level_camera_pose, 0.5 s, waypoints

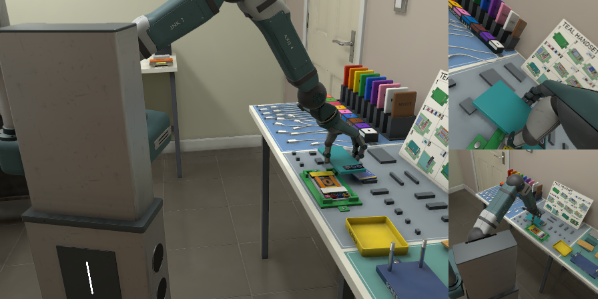R 325 520 1164, -1 100 6, 98 0 21, 70, tips 15 4 125, 21 89 126, 4 89 125. Base. Camera 573, -1 38 92, 100 3 0
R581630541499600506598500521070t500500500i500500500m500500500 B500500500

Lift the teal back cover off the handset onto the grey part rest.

R593632562498599510597499526055t501525498i500485500m500490499
